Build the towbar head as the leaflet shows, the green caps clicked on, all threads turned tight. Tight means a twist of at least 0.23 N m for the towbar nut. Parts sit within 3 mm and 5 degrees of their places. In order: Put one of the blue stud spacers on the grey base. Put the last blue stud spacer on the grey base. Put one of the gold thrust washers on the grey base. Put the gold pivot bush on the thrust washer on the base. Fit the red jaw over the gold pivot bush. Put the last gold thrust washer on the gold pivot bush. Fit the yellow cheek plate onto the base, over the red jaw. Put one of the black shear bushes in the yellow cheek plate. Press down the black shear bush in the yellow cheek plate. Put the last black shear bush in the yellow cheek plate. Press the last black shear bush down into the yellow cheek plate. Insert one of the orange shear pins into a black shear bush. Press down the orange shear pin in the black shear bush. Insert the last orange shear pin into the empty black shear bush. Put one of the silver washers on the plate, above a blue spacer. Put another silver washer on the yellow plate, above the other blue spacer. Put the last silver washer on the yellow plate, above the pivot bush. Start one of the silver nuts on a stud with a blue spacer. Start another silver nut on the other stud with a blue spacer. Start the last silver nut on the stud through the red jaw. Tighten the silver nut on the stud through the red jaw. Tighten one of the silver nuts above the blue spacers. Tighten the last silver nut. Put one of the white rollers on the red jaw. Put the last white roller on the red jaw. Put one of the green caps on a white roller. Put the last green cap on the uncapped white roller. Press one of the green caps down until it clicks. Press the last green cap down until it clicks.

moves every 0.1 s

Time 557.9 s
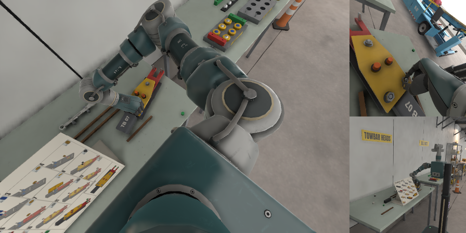C570 R458645317500600500600500503003t515535624i516563625m507544573r490540564l479539558e497565346 E451569

Ri502485495m500500497r500500497l501500497
Rm500500497r500500497l501500497
Rm500500497
Rm500500497r500500497l500500498
Rt502515494m500500497r500500497l500500498
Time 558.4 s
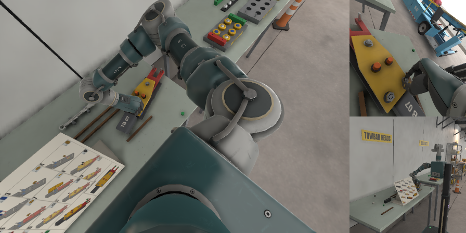C570 R458645317500600500600500503002t515536624i515562625m507544569r490540560l479539554e497565346 E451569

hold
Rm500500497r500501498l500501498
hold
Rt502515495m500500497
Rr499501499l500501499
Rt502519493i503481493m500501498
Rt504533484i506468484m500501500r499502500l500501500
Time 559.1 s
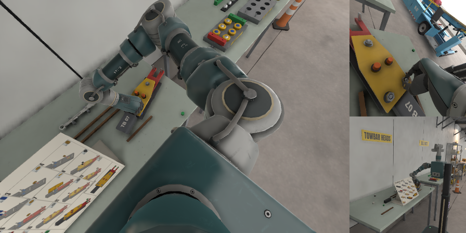C570 R458645317500600500600500503001t515537623i516562625m507545564r490542557l478541552e497565346 E451569

Rt506542475i509460476r500502500
Ri509459475r500502499l500501500
R501499499501501500500m500500499
R501499499501505500500
R501499499500508500500t507541475
R501500499500510500500
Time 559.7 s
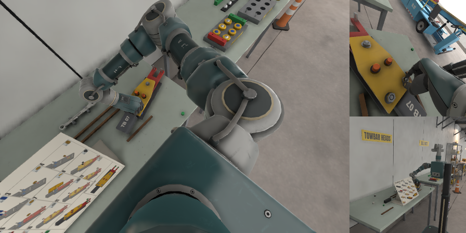C570 R458645317500600500600500497001t514537623i516562625m507545563r490543556l478542551e498565346 E451569

R501500498500510500500
R501499498500509501500e504498502
R501499498500508501500
R501499498500506500500
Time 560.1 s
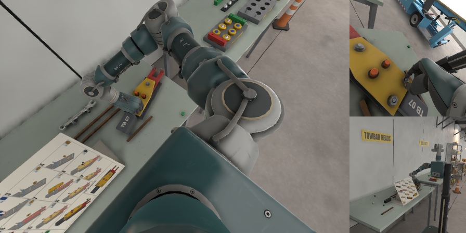C570 R458645317500600500599500484001t512537623i516562625m507545563r490543556l478542551e499565347 E451569

hold
hold
R501499497500505500500t511541475
R501499497500510500500
